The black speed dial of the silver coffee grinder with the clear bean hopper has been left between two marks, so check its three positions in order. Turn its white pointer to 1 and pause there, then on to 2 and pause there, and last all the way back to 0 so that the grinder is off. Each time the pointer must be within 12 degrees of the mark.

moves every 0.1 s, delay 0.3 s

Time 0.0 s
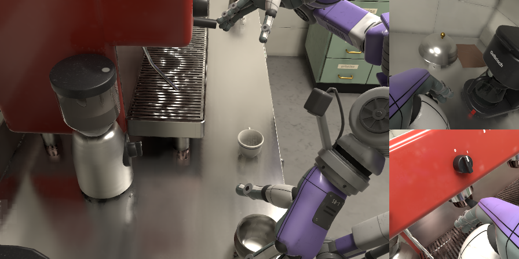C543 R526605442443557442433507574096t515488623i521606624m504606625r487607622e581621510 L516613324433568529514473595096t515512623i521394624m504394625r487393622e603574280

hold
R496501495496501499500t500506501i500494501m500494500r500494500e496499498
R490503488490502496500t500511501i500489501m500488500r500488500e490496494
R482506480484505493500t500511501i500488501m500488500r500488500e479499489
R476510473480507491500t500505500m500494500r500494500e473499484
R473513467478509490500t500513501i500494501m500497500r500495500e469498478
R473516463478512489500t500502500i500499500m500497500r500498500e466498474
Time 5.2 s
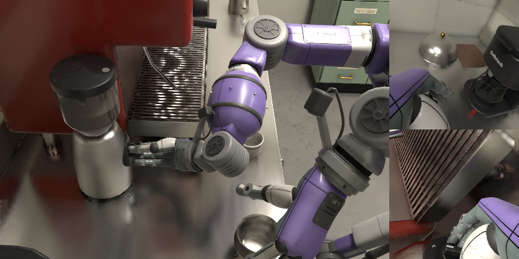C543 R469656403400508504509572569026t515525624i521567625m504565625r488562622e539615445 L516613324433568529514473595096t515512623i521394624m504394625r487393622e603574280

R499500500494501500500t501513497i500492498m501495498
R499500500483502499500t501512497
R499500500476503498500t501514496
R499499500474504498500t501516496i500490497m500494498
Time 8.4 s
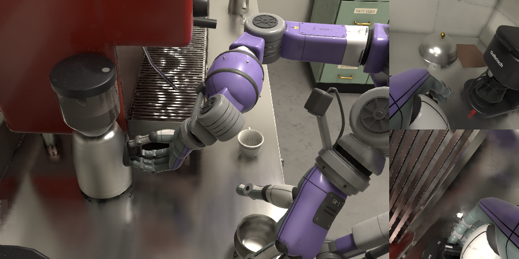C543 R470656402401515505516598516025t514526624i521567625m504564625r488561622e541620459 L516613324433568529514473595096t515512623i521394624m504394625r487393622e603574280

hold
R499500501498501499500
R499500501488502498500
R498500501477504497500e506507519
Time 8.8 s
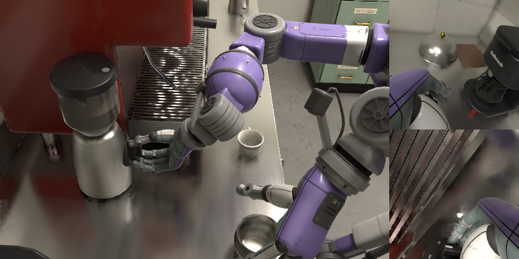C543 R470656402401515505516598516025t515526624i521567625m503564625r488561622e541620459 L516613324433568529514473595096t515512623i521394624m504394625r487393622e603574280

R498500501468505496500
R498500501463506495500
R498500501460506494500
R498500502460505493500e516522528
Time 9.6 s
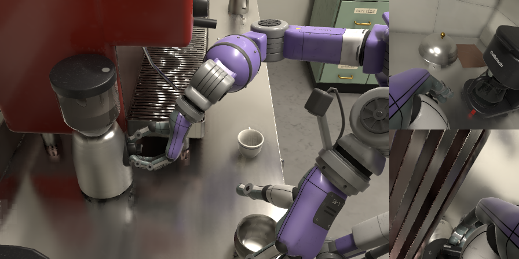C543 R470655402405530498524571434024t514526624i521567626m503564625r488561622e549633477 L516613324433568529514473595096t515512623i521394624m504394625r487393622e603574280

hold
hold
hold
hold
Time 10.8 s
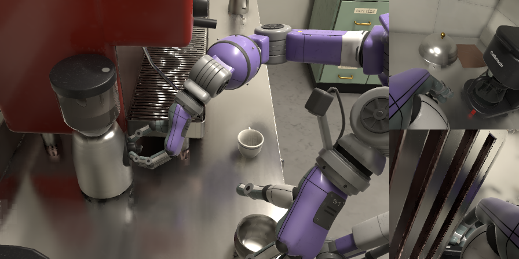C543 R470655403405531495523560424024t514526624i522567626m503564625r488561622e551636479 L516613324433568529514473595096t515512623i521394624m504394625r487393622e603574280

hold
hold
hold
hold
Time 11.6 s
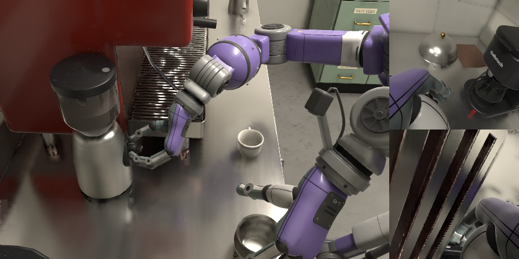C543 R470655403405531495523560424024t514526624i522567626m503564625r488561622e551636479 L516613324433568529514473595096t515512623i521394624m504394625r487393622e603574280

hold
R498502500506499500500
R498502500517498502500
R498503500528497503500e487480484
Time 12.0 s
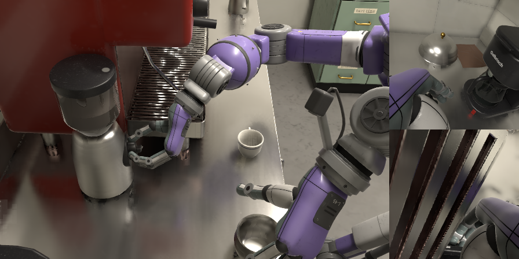C543 R470655403405531495523560424025t514526624i520567625m504564626r488561622e551636479 L516613324433568529514473595096t515512623i521394624m504394625r487393622e603574280

R498504500534496504500t502517496i500487496m500497499
R499504501537495505500
R499503502539495505500t499518495m500499500
R498503502539495504500e488479471
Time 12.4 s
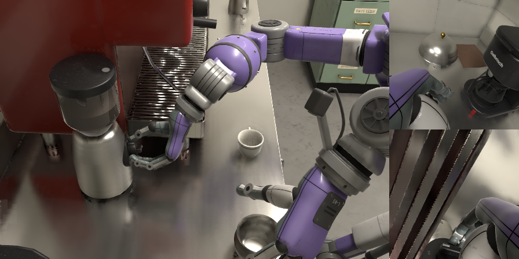C543 R470655402403526501522585452024t519525624i520567625m504562625r488561622e546629473 L516613323433568529514473595096t515512623i521394624m504394625r487393622e603574280

R498502502538495503500
R498502502539495503500t498517495m501497499
R498502501539495503500t499513497i500488497m501498499
R499501501539495502500t500516496i500487496m501497499
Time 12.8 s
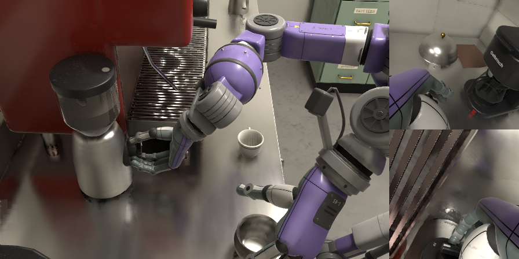C543 R470656402401516505517598507025t517526624i520567625m503563626r488561622e542621461 L516613324433568529514473595096t515512623i521394624m504394625r487393622e603573280

R499501501538495502500
R498501501539496502500m500496499
R498500501539496501500
R499500500536497500500e500494473
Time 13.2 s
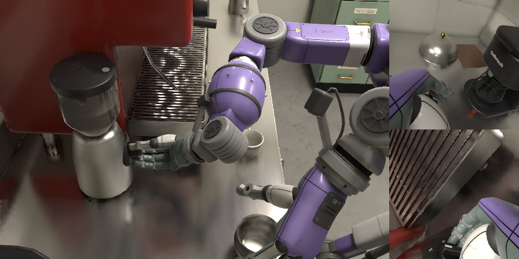C543 R470656403400509504509578561025t515526624i521567625m504564626r488561622e539617448 L516613324433568529514473595096t515512623i521394624m504394625r487393622e603573280

R499500500530497500500
R498500500520498500500
R498500500509500500500
hold
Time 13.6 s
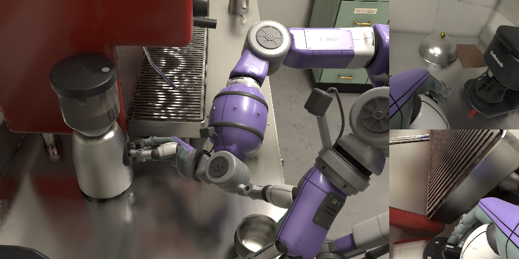C543 R470656403400505502504536593025t515526624i521567625m504564626r488561622e539615437 L516613324433568529514473595096t515512623i521394624m504394625r487393622e603574280

R499500500500500500500
hold
R500500500
hold
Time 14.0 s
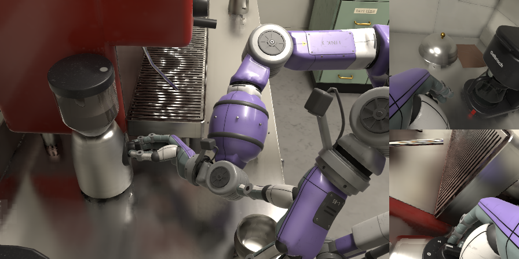C543 R469656403400505502503529596025t516526624i520567625m504564626r488561622e539615435 L516613324433568529514473595096t515512623i521394624m504394625r487393622e603574280

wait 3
Rt499509498i500492498m501497499
Rt500501500i500499500m500499500
Rt500499500i500501500m500501500r500501500
Rt500498500i500501500m500502500r500502500
Rt500497500i500502500m500502500r500503500
Rt500497500i500502500m500502500r500503500
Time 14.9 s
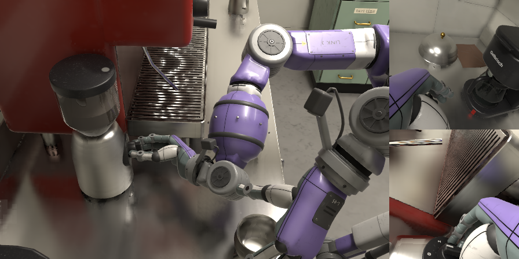C543 R470656403400504502503529596026t516526624i521569625m504565627r488561622e539615435 L516613324433568529514473595096t515512623i521394624m504394625r487393622e603574280

Rt500496500m500502499
Ri500499500
R501501500t500492501i500502500m500505500r500506500
R505500499t499490501i500504500m500508500r500511500
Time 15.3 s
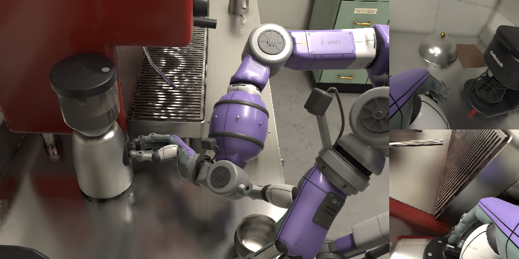C543 R470656403400504502503529596030t516524623i521571625m503568626r488564622e539615435 L516613324433568529514473595096t515512623i521394624m504394625r487393622e603574280

R511498498t498489501r500510500
R517495498t499496500i500503500r500507500
R522488496i500504500m500503499r500505500
R526479491t500498500i500507500m501506499r500507500e502481499
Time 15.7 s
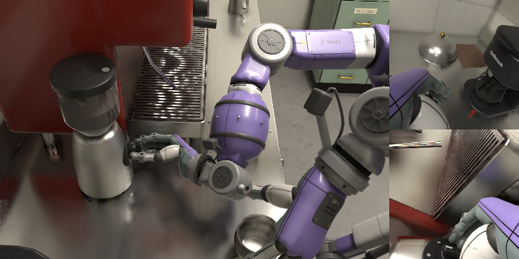C543 R471656403400505502503529596042t516517624i521574625m503574626r488573622e539614435 L516613324433568529514473595096t515512623i521394624m504394625r487393622e603574280

R528471487t500498500i500505500m501505500r500504500e503476494
R528465485t500495500i500506500m500506500r500506500e507467488
R522469487e508466487
R511483493e505482490
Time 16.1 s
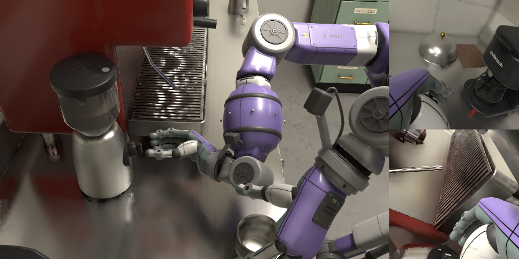C543 R483647399400505502503529596053t515513624i521581625m504581625r488581622e540607435 L516613324433568529514473595096t515512623i521394624m504394625r487393622e603573280

Re502494496
hold
hold
hold
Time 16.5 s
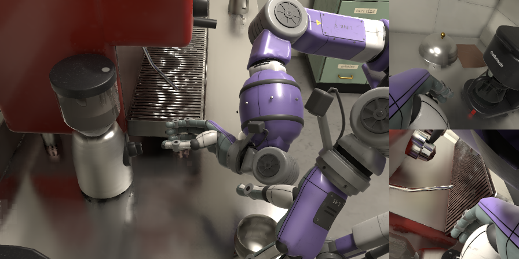C543 R489639396400505502503529596060t515509624i521584625m504584625r488585622e542598432 L516613324433568529514473595096t515512623i521394624m504394625r487393622e603574280

hold
R500500500
hold
hold
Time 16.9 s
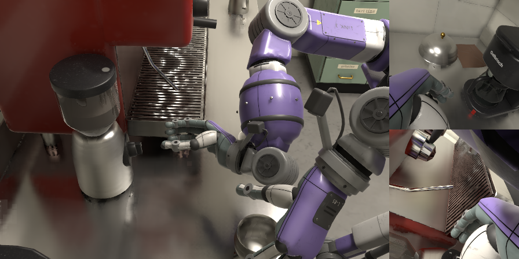C543 R489639396400505502503529596060t515509624i521584625m504584625r488585622e542598432 L516613324433568529514473595096t515512623i521394624m504394625r487393622e603574280

hold
hold
hold
hold
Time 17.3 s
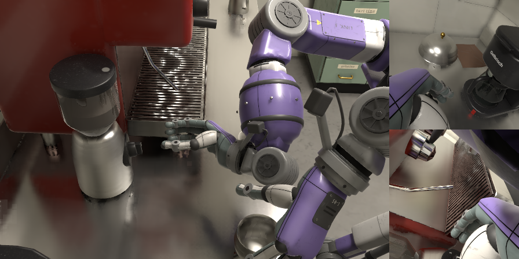C543 R489639396400505502503529596060t515509624i521584625m504584625r488585622e542598432 L516613324433568529514473595096t515512623i521394624m504394625r487393622e603574280

done
